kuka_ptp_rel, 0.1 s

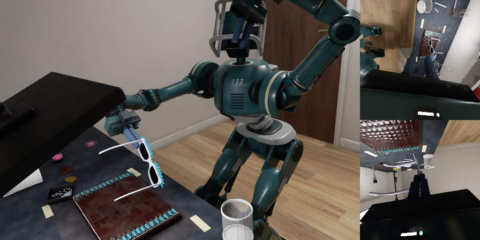R joints 83 7 -53 47 -73 77 118, 602 67 958, -3 85 -53, -99 -9 -9, 4. L joints 7 139 57 97 137 -103 132, 277 221 1237, 50 2 -87, 87 -7 49, 26. Torso joints 225. Camera 980 863 1372, -53 -76 -37, -79 60 -11

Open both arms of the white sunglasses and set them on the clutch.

R: PTP_REL {A1 -1.59, A2 0.29, A3 -0.07, A4 0.33, A5 -0.08, A6 -1.34, A7 -0.41}
R: GRIP(0.2)
